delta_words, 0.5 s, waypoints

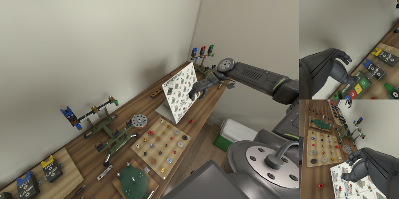R 259 417 454, -2 100 0, -100 -2 -4, 30, tips 12 18 105, 20 61 105, 5 61 106, -8 34 56, -18 33 50. L -551 434 49, 0 100 -1, 63 -1 -78, 44, tips 12 -11 105, 20 -67 105, 6 -68 105, -8 -34 55, -18 -33 50. Base. Head -30 43. Camera 1476, 0 68 73, 100 0 0

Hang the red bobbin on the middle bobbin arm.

R right 32 down 191 away 6 ccw 2 tipright 1t500500500i500500500m500500500r499500500l501500501 L right 0 open 1t500500500i500500500m500500500r500500500l500500500 B500500500 E500500
